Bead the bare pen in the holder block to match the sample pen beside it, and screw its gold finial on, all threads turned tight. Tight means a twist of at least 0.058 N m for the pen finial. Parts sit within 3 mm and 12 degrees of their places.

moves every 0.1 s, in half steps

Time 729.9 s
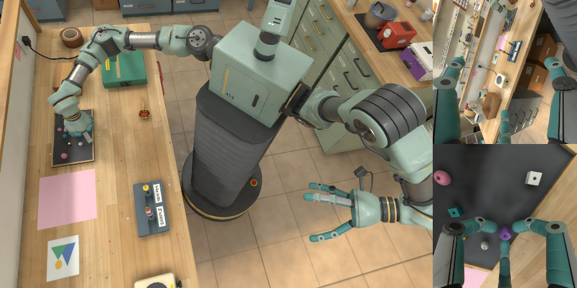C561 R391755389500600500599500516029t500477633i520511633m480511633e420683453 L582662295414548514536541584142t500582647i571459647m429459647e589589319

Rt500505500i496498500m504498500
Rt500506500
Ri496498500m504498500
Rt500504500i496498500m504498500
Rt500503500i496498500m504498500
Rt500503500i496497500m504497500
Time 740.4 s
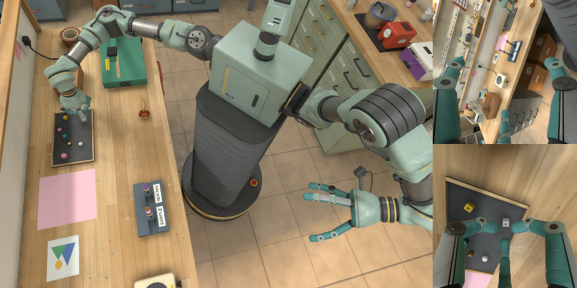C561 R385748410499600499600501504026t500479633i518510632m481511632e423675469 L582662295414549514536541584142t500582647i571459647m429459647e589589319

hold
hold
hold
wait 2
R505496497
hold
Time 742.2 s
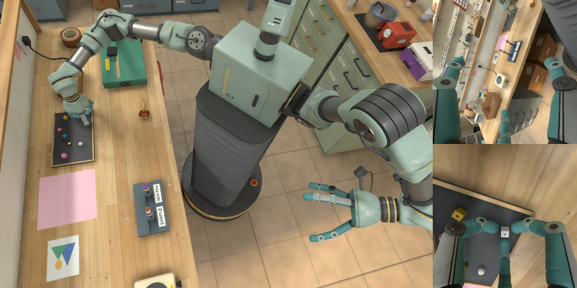C561 R385755410500600500600500504026t500479633i518510632m481511632e423678468 L582662295414548514536541584142t500582647i571459647m429459647e589589319

hold
Rt500504500i497499500m504498500
Rt500505500i496498500
Rm504498500
Rt500504500i496498500m504497500
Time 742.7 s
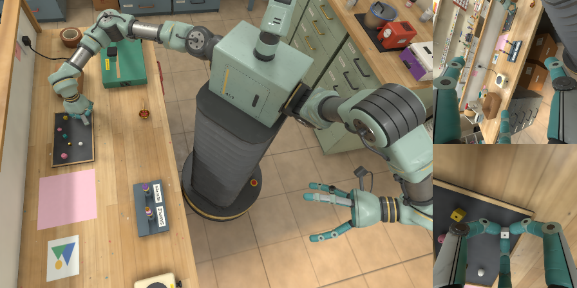C561 R385755410500600500600500504017t500484633i515509632m485509633e423678467 L582662295414548514536541584142t500582647i571459647m429459647e589589319

Rt500504500i496498500m504497500
Rt500504500m504498500
Rt500499500i501500500m502499500
Rt500501498i498498498m503499498
Rt500503497i495496496m505497496
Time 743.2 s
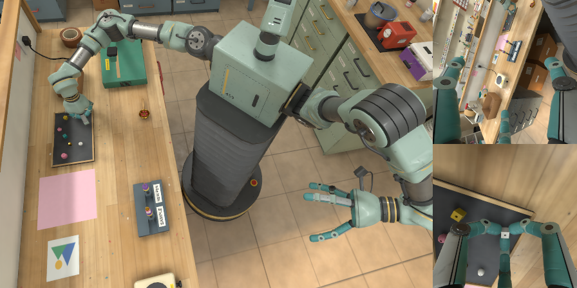C561 R385755410500600500600500504013t500486632i514508632m488507633e423678467 L582662295414548514536541584142t500582647i571459647m429459647e589589319

Rt500503498i496497497m503498497
Ri496498498
Rm502499499
hold
hold
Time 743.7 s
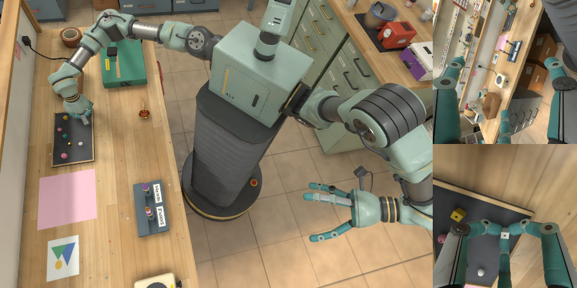C561 R385755410500600500600500504012t500486632i513508632m488506632e423678467 L582662295414548514536541584142t500582647i571459647m429459647e589589319

R505474496499500503500
R507450488495502507500
R515414462485502519500
R525390432473504531500
R538382399461504539500
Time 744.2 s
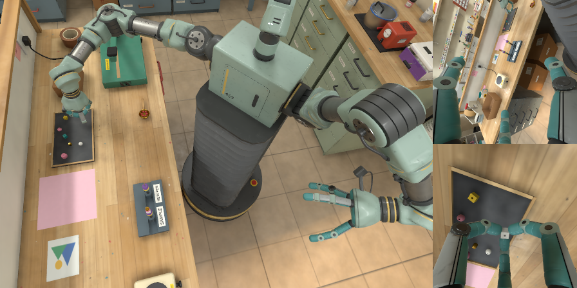C561 R387744404490599492599510502012t500486632i513508632m488506632e423675470 L582662295414549514536541584142t500582647i571459647m429459647e589589319

R549386376455504540500
R562398361457504530500
R570408351462502518500e482516449
R580420348470502503500
R587428349479502494500
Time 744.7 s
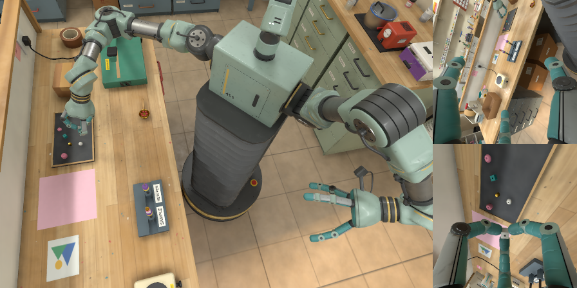C561 R396727379474592470597526496012t500486632i513508632m488506632e422674467 L582662295414548514536541584142t500582647i571459647m429459647e589589319

R599436352485502487500
R611442357489500486500
R623448365489500483500
R634454373491500482500
R643462382498502479500
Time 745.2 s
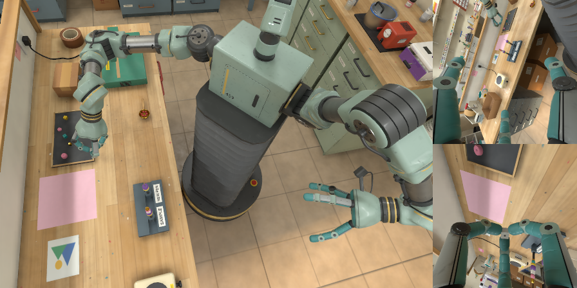C561 R419716350484591462599515493012t500486632i513508632m488506632e418680442 L582662295414548514536541584142t500582647i571459647m429459647e589589319

R651468389509502478500i497497498m503499498
R659476397526502476500m504499498
R663482406541502475500i496496497m504499497
R661490420550502480500t500503498
R652496433553504485500i495496497
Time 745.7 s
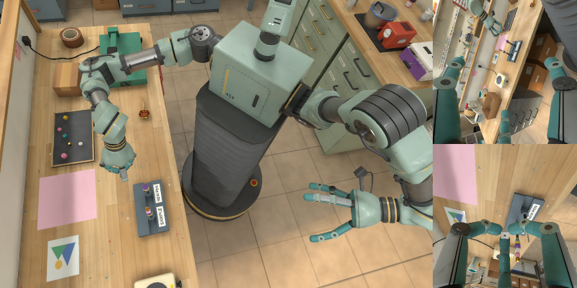C561 R449713331498598482600501493011t500486632i513507632m489506631e422677407 L582662295414548514536541584142t500582647i571459647m429459647e589589319

R626500452545504492500e564454351
R595502467533502495500e555460389
R557500486519502498500e534472437
R529500495
hold
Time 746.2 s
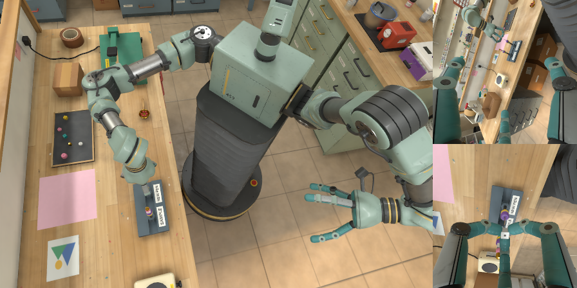C561 R464714326500600500600500491011t500486632i513507632m489506631e430669387 L583662295413548514536541584142t500582647i571459647m429459647e589589319

hold
hold
hold
hold
hold
R498498505
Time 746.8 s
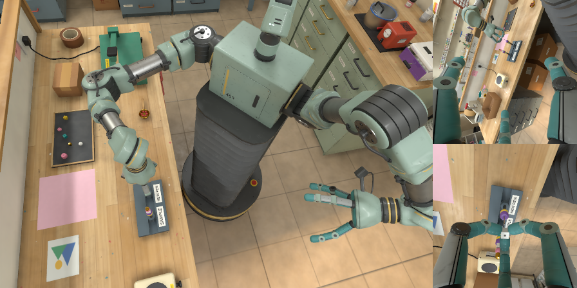C561 R464714326500600500600500491011t500486632i513507632m489506631e431669386 L583662295414548514536541584142t500582647i571459647m429459647e589589319

Rm503498499
hold
hold
hold
R499500503
R499504503
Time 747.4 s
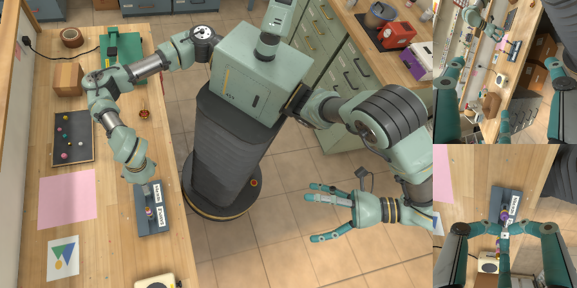C561 R464714326500600500600500491011t500486632i513507632m489506632e430670387 L582662295414548514536541584142t500582647i571459647m429459647e589589319

R499508503
R499510503
R500512504501498502500
R500512504
R502512504
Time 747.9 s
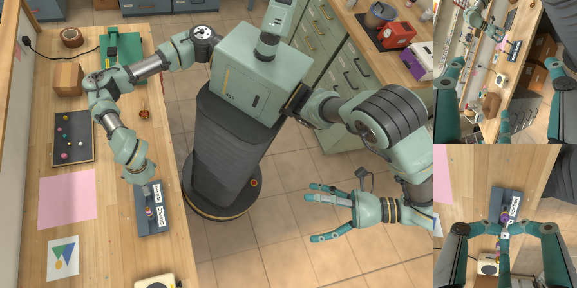C561 R464716326500600500600500492011t500486632i513507632m489506632e430671387 L582662295414548514536541584142t500582647i571459647m429459647e589589319

R501510502
R501510502
R499510503
R499510503
Ri494497496
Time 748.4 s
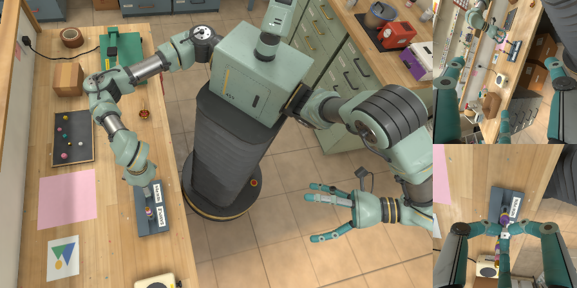C561 R464719326500600500600500492011t500486632i513507632m489506632e431672387 L583662295414548514536541584142t500582647i571459647m429459647e589589319

hold
hold
hold
R500512504
R502526504499498498500
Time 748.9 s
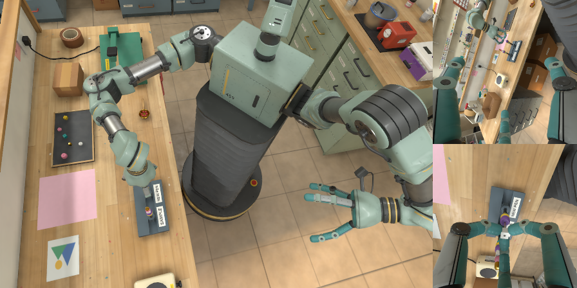C561 R464719326500600500600500492011t500486632i512507632m488506632e431673387 L583662295414548514536541584142t500582647i571459647m429459647e589589319

R502536504
R502536504t500502499i496497497m502499498
R500524504t500501499i499499499m501500499
R500514504t500499500i501500500m499500500
Rt500498500i502501500m498501500
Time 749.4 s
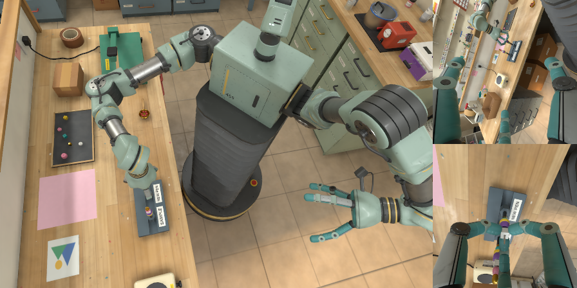C561 R464725326500600500600500493012t500486632i513508632m488506632e431677388 L582662295414548514536541584142t500582647i571459647m429459647e589589319

Rt500497500i502501500m498501500
hold
Rm498502500
hold
hold
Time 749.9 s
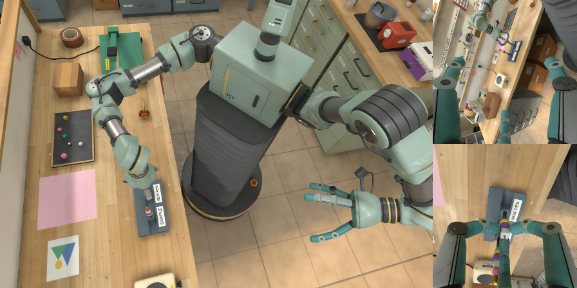C561 R464726326500600500600500493018t500483632i515509632m485508632e431677388 L582662295414548514536541584142t500582647i571459647m429459647e589589319

hold
R501474502500504500500t500497501i502501501m498502501
R499452503498506501500
R493434503496510500500
R479432508491512500500m499501500
R440442514477514502500
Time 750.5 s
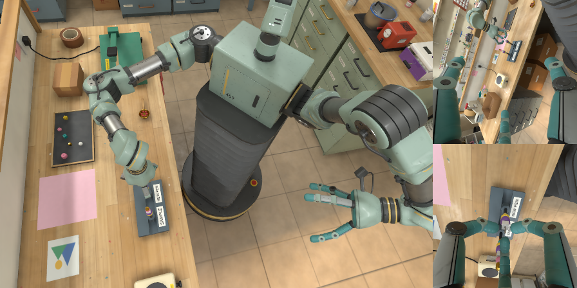C561 R463720326500600499599500490023t500480633i516510633m483510633e430673388 L583662295414548514536541584142t500582647i571459647m429459647e589589319

R398456523461518503500
R356476534448522507500
R334492547440526509500
R321506558446528513500
R321514567458530514500
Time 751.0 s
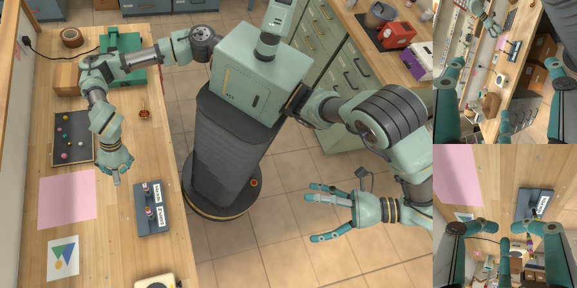C561 R439714331494595469597498475024t500480633i517510633m483510633e420678413 L582662295414548514536541584142t500582647i571459647m429459647e589589319

R325522574475530512500
R330528580487530511500
R337536590495530509500
R342540601499530507500
R350546613501530506500
